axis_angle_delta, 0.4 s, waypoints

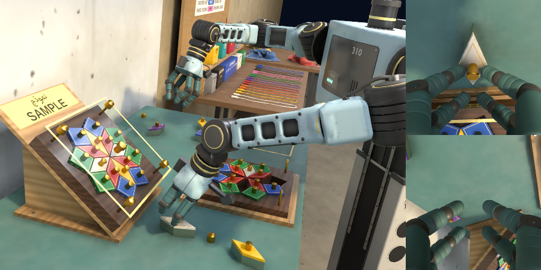R 476 -291 173, 37 21 -91, -50 87 0, 21, tips 18 -18 131, 19 19 131, -19 18 132, -19 -19 131. L 563 137 50, 33 -26 -91, 62 79 0, 17, tips 18 16 131, 19 -17 131, -19 -11 130, -19 12 130. Base. Camera 741 875 522, -27 -89 -36, -96 25 10

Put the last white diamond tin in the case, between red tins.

right position: 0.0 0.0 0.0; gripper: 2.0; thumb: 0.0 0.0 0.0; index: 0.0 0.0 0.0; middle: 0.0 0.0 0.0; ring: 0.0 0.1 -0.1
left position: -0.6 0.4 5.4; rotation: 0.09 0.05 -1.00 0.2; gripper: 0.2; thumb: 0.0 -0.5 -0.1; index: 0.0 0.7 -0.2; middle: 0.0 0.2 -0.1; ring: 0.0 0.0 -0.1
base: 0.0 0.0 0.0
